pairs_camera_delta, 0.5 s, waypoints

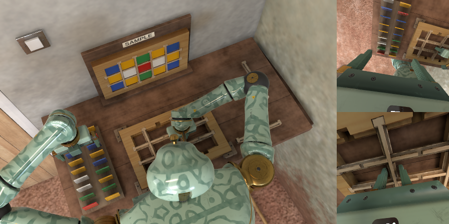R 55 110 1451, 3 42 90, -92 37 -15, 32. L -291 126 1129, 2 42 91, 92 -37 15, 110. Base. Camera 1384, -2 -42 -91

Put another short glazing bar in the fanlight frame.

R: position x=+9 y=-17 z=-25 rotation rx=+0.0 ry=-0.4 rz=+0.6 | L: position x=+0 y=+0 z=+0 | base forward=+0 left=+0 turn_left=+0.0
